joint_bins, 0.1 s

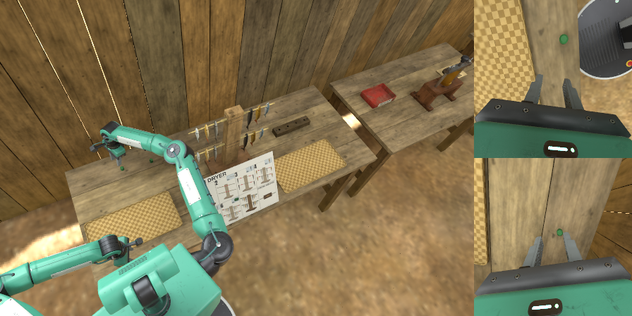R joints 96 22 -117 48 -60 72 -76, 791 -236 125, 0 16 -99, 100 9 1, 38. L joints 87 19 -106 124 -106 67 -17, 375 -29 72, 0 -20 -98, -83 55 -11, 38. Torso joints 589. Base. Camera -155 -12 1481, 35 -42 -84, -69 -72 8

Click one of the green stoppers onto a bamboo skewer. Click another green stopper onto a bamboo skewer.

122 121 125 117 123 127 124 87 128 109 128 119 134 138 133 87 128 128 128 128
